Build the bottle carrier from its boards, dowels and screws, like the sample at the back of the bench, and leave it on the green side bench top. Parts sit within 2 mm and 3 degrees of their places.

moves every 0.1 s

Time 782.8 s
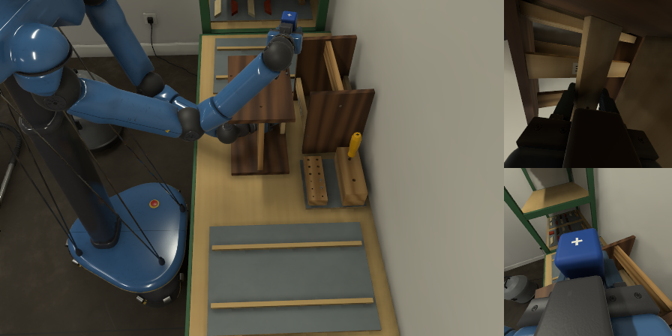C553 R531711534521534592598498479046e458741466 L533788528587499548452501587045e415772539

hold
R504518501
hold
R504518501
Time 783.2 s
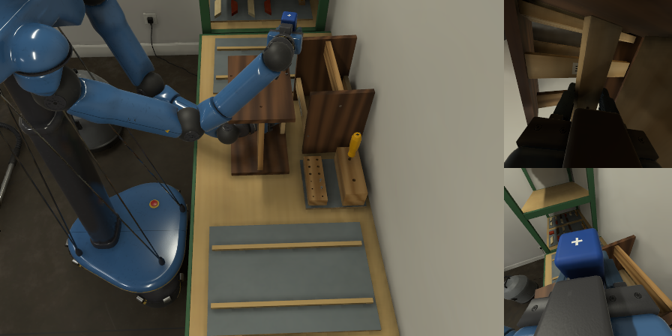C553 R531711534521534592598498479046e458741466 L533788528587499549451500587045e415772538

hold
R504518501
R504518501
hold
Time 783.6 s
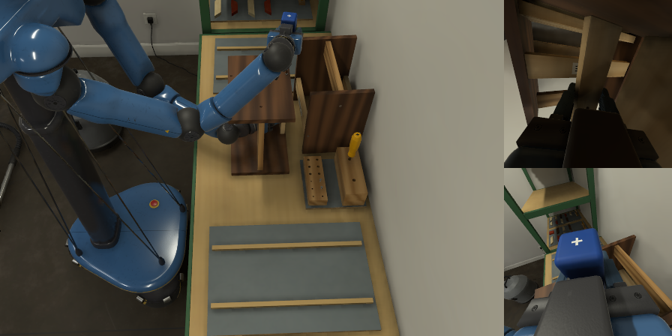C553 R531712534521534592598498479046e458741466 L533788528587499549451500587045e415772538

R504518501
R504519501
hold
L501501500
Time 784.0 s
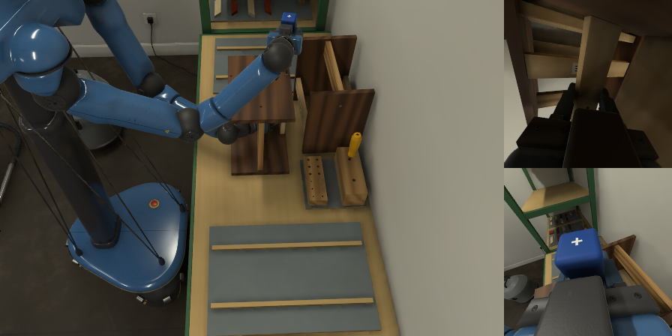C553 R531712534521534592598497479046e458741466 L533788528587499550450500587045e416772538

R504519501
hold
hold
R504519501
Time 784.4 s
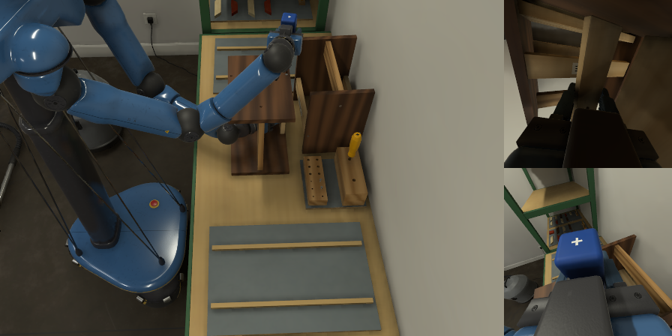C553 R531712534520534592598497479046e458742466 L533788528587499550450500587045e416772538

hold
R504519501
hold
hold
R504520501
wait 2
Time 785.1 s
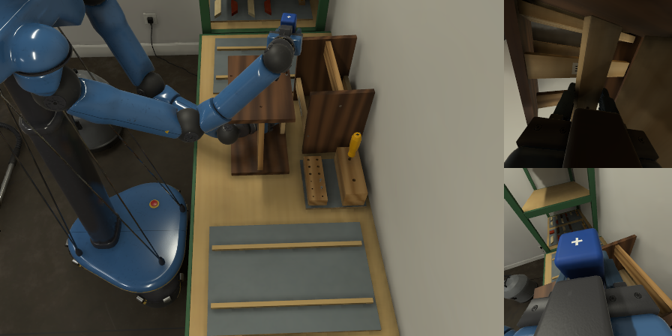C553 R531713534520534592598497480046e458742466 L533788528587499550450500587045e416772538

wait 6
L502502500500500500500
hold
hold
hold
L503502500
hold
hold
hold
R505519501 L503502500500500500521
R505517501
R505514501
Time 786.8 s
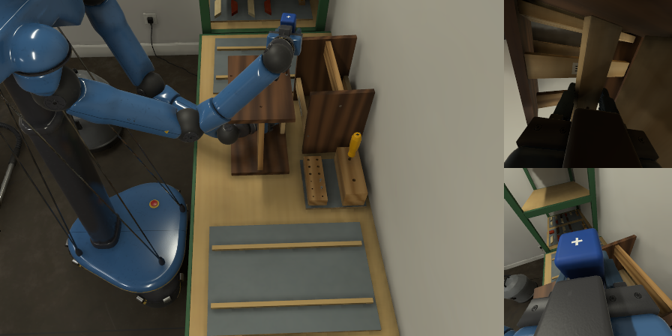C553 R531713534520534592598497480046e458742466 L533788528587499550450500587045e416772538

R505507501
R504500500
R503490499
R501480497499502499500
